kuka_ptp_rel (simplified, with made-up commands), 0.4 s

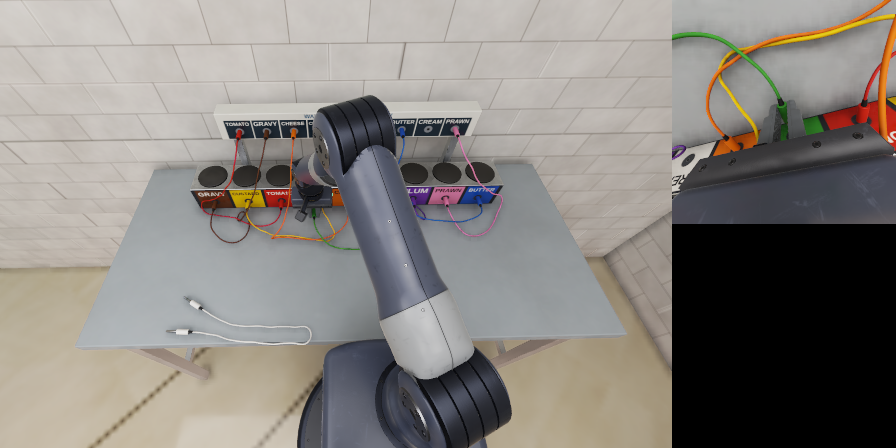R joints -25 64 71 -6 37 28, 579 223 822, 16 0 -99, -2 100 0, 12. Torso joints 557. Base. Head 0 55. Camera 14 155 1571, 57 0 -82, 0 -100 0

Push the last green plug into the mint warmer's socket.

PTP_REL {A1 0.94, A2 1.83, A3 -4.32, A4 0.49, A5 1.46, A6 -1.42}
GRIP(0.0)
